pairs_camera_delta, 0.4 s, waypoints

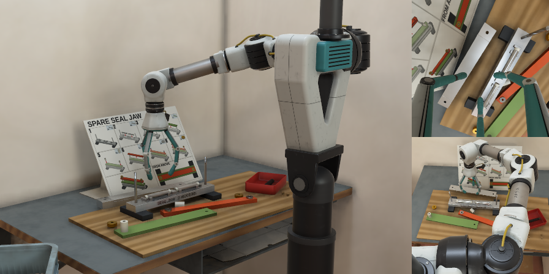R -161 117 2057, 1 98 21, 62 16 -77, 75, tips 0 -44 199, 38 22 199, -38 22 200. Base. Camera 674, 0 -98 -22

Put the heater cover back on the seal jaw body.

position x=-38 y=+42 z=+38 rotation rx=+0.4 ry=+2.5 rz=+1.1 grip=+1 thumb thumb_x=+0 thumb_y=+0 thumb_z=+0 index index_x=+0 index_y=+1 index_z=+0 middle middle_x=+0 middle_y=+0 middle_z=+0 | base forward=+0 left=+0 turn_left=+0.0
